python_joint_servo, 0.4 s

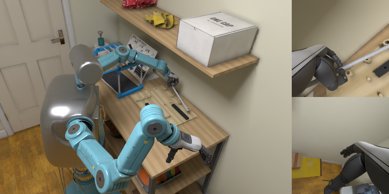R joints 118 64 -44 76 67 -115 9, 439 -514 512, 9 -1 -100, 98 -17 9, 96, tips 15 -12 123, 21 106 124, 4 106 125. L joints 107 45 -118 69 73 -49 59, 661 394 136, 1 -1 -100, -92 -38 -1, 1, tips 18 -34 107, 20 -56 109, 6 -45 63. Torso joints 314. Base. Camera 215 -935 1122, 14 77 -62, 99 -16 4
right.servo_j([2.061, 1.121, -0.761, 1.330, 1.163, -2.003, 0.162])
right.gripper.move(0.096)
right.move_thumb(0.015, -0.012, 0.123)
right.move_index(0.021, 0.106, 0.124)
right.move_middle(0.004, 0.106, 0.125)
left.servo_j([1.876, 0.780, -2.068, 1.198, 1.267, -0.848, 1.032])
left.gripper.move(0.001)
left.move_thumb(0.018, -0.034, 0.107)
left.move_index(0.020, -0.056, 0.109)
left.move_middle(0.006, -0.045, 0.063)
torso.move(0.314)
base.move(0.000, 0.000, 0.000)

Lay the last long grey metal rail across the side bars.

right.servo_j([2.057, 1.124, -0.760, 1.334, 1.164, -2.001, 0.163])
left.servo_j([2.081, 0.967, -2.023, 1.424, 1.296, -1.048, 0.971])
left.gripper.move(0.000)
left.move_thumb(0.018, -0.043, 0.102)
left.move_index(0.021, -0.047, 0.104)
